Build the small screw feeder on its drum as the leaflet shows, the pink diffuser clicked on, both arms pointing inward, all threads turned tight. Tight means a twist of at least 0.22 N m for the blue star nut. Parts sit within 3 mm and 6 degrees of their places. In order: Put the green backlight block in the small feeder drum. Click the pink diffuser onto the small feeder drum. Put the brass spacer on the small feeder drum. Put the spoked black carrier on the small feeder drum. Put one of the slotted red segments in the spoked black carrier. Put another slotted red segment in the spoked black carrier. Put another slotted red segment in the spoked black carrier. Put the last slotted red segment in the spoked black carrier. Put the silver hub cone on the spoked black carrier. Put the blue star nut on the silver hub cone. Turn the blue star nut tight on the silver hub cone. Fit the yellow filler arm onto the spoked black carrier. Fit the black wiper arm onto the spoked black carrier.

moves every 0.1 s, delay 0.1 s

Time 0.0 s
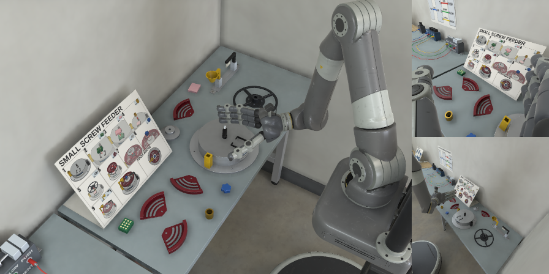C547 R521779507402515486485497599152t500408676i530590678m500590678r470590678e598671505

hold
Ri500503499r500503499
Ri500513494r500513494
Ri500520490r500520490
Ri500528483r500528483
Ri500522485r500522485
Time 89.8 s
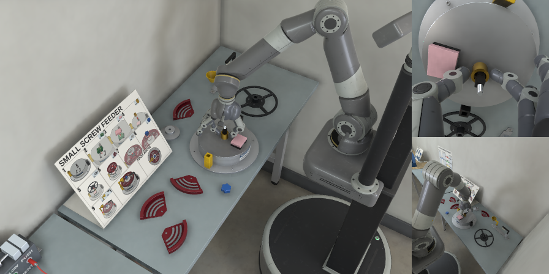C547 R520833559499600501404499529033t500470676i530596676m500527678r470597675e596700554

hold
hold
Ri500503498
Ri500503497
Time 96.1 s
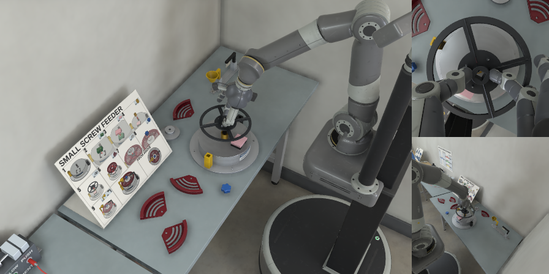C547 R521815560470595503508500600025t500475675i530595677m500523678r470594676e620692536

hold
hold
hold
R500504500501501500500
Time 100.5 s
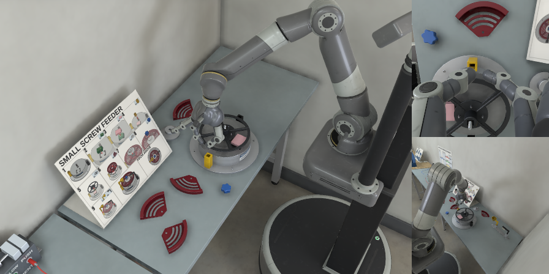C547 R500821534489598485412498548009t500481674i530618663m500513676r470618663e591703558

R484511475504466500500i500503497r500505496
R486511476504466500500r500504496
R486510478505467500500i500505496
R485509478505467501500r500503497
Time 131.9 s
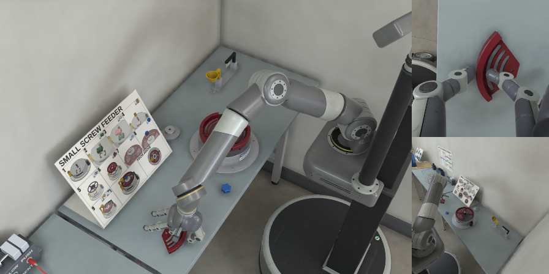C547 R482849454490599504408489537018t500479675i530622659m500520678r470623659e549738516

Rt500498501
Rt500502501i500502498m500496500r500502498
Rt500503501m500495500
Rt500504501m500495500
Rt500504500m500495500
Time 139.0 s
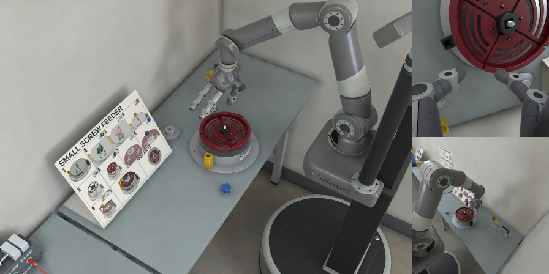C547 R515818584493600493416491446049t500463676i530625657m500535678r470624657e602698556

R443512510502530499500
R442515502502526499500r500501499
R442517495502521499500r500503497
R443518488502518500500r500503497
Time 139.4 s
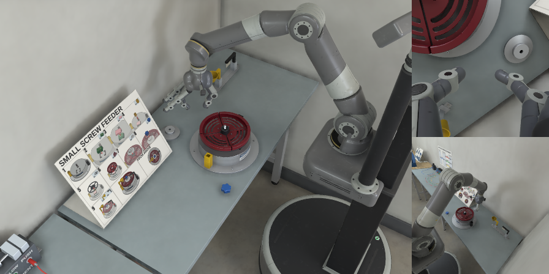C547 R489823587495600498401495488049t500463676i530625657m500535678r470621660e581710561

R445519482502516500500r500505496
R455520482501512501500r500503497
R468520486501507501500
R482514492500504501500r500504496
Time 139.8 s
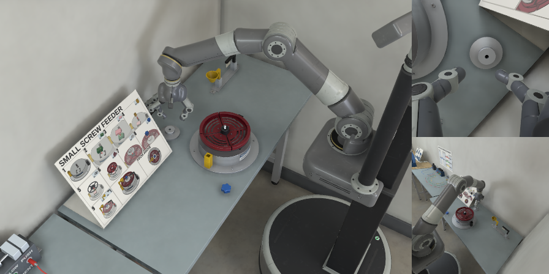C547 R469831580497600500400497509049t500463676i530625657m500535678r470622660e561726559

R493506496r500503497
hold
R501500500
Rr500503497
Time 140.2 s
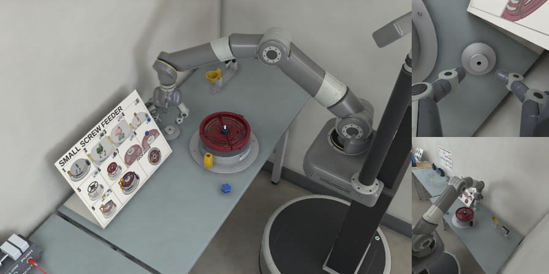C547 R465834578496600500401496512049t500463676i530625657m500535678r470619662e557730558

R500505500
R501514501r500503497
R501522501r500503497
R500525501501500501500r500503497
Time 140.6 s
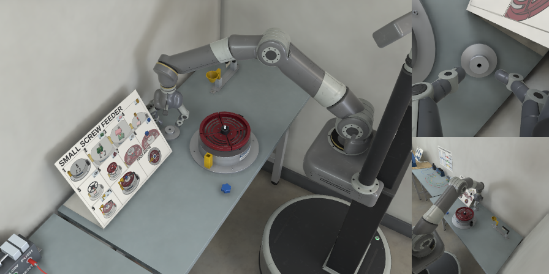C547 R465839578496600500401496512049t500463676i530625657m500535678r470618663e557731558

R500522501
R500515500
R500508500
hold
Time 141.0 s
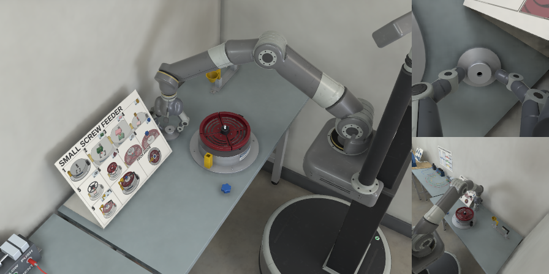C547 R465847578495600501401495512049t500463676i530625657m500535678r470616665e555734559

Rr500506495
hold
hold
Rt500504500m500495500r500507493
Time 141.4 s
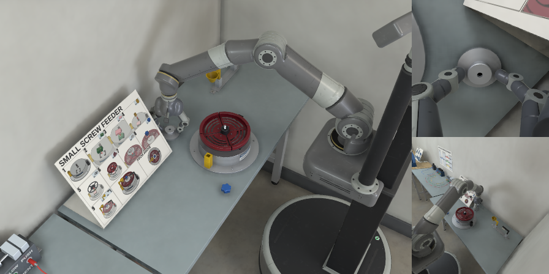C547 R465847578495600501401495512049t500463675i530625657m500535678r470618663e554734559

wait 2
Rt500504500m500495500
Rt500504500m500495500
Rm500501500
Rt500505500m500501500
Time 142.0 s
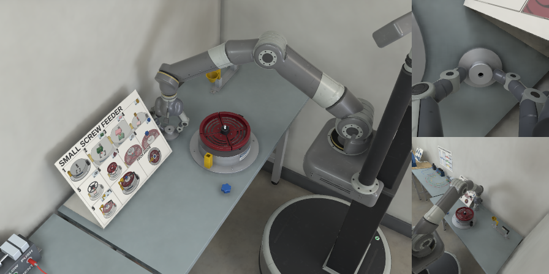C547 R465847578495600501401495512041t500466676i530625657m500530678r470619662e554734559

hold
Rt500505500
Rt500505500
Rt500505500
Rt500505500
Rt500506500
hold
Rt500507499
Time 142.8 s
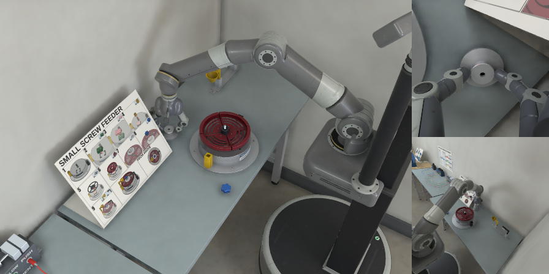C547 R465847578496600501401496512039t500471677i530625657m500534679r470619662e554734559

Rt500507499m500498499
Rt500504499
Rt500506498i500498502m500488497r500504496
Rt500511496i500494505m500479494r500501500
Rt500516494i500493506m500472491r500497503
R501496500i500493506m500474492r500494505
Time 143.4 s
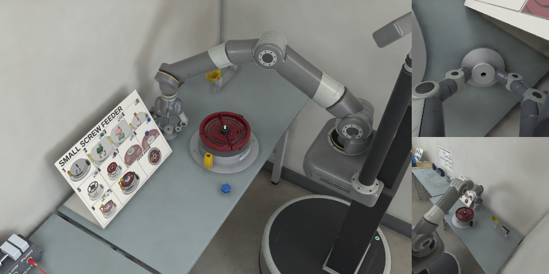C547 R465847578496600501401496512038t500473676i530624658m500534678r470619662e554734559

R505486499500501501500i500492506r500492506
R513472498500504501500i500492506r500493505
R523462496499506500500i500492506r500495503
R531457495500507500500i500492505r500499501
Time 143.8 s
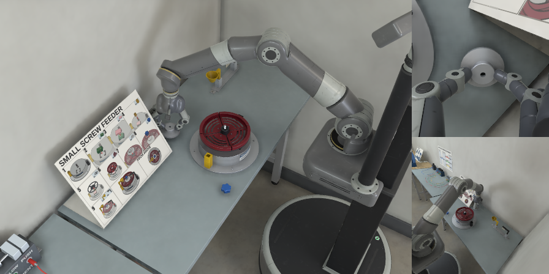C547 R468841578495600501401495515035t500474676i530613666m500533678r470610669e558729558

R535455494501507499500
R539454491502505499500i500498501
R541457488502504499500i500496502
R545466484502504498500i500495503
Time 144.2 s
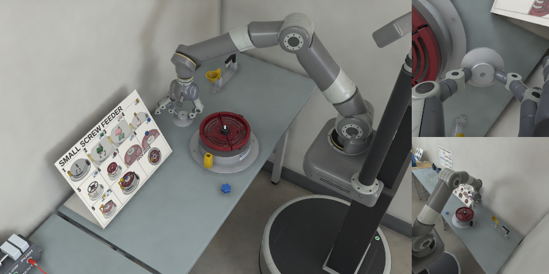C547 R483821575494600503403494524035t500474676i530605671m500533678r470606671e574712552

R550478480501504498500
R553489477500504498500
R554497476498505499500
R547505479497506500500
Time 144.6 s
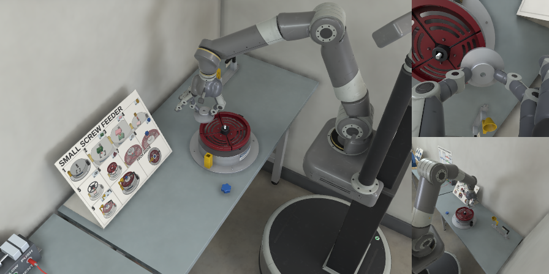C547 R504811567495600505405494530035t500474676i530601674m500533678r470607671e595699544

R534511485498505499500
R520510491499503499500
R507505496499501499500
hold
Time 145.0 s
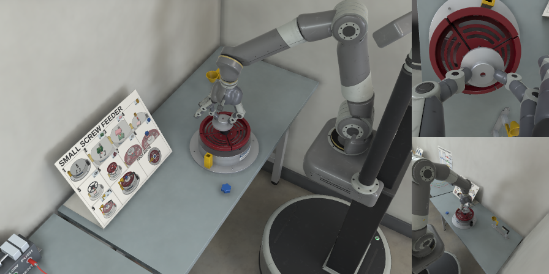C547 R520814560495600503407494537035t500474676i530601674m500533678r470607671e607694539

hold
hold
R503501499499501499500
R505504498498501498500
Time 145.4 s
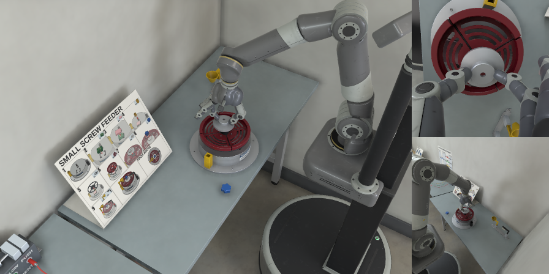C547 R520814560495600503407495537035t500474676i530601674m500533678r470607671e606694540

R503508499499500498500
R501510500
R500511500
R500510499
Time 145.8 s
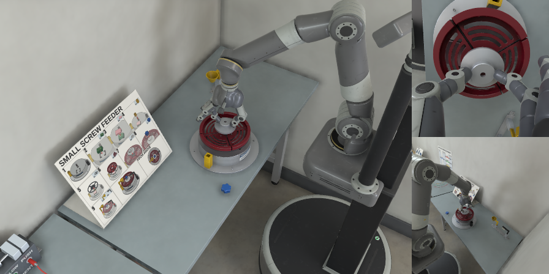C547 R522817559498600501407497537035t500474676i530601674m500533678r470607671e604695540

R500506499
R500503499
hold
R501501501
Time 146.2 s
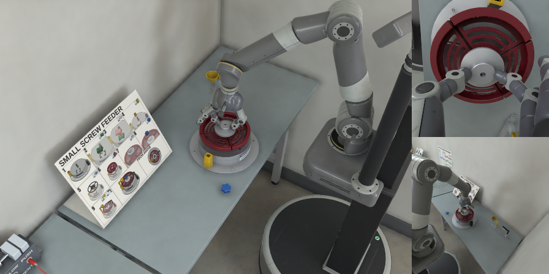C547 R522821559498600501407497538035t500474676i530601674m500533678r470607671e603696541

hold
R500500502
hold
R499501500
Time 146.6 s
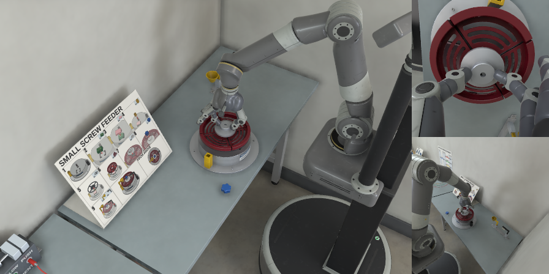C547 R522821559498600501407497537035t500474676i530601674m500533678r470607671e603696541

R499501499
R500500498
R501500499
hold
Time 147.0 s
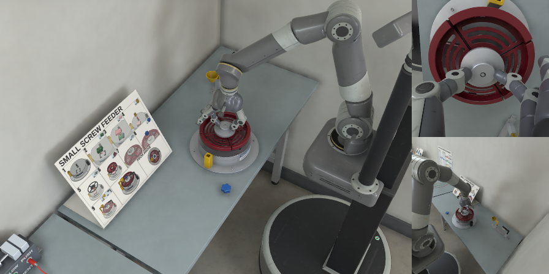C547 R521822559498600501407497537035t500474676i530601674m500533678r470607671e602696541

R501502501
R500504501
R500505500
R500504500
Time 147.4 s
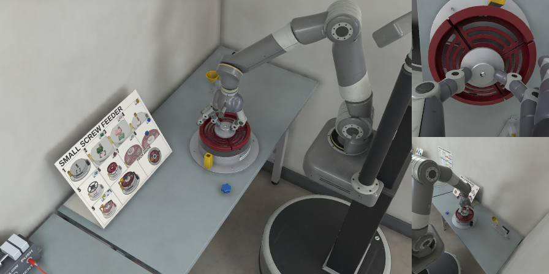C547 R522823559498600501407497537035t500474676i530601674m500533678r470607671e602696541

R500502500
hold
hold
Rt500508498m500487497r500501500
Rt500500501m500499500
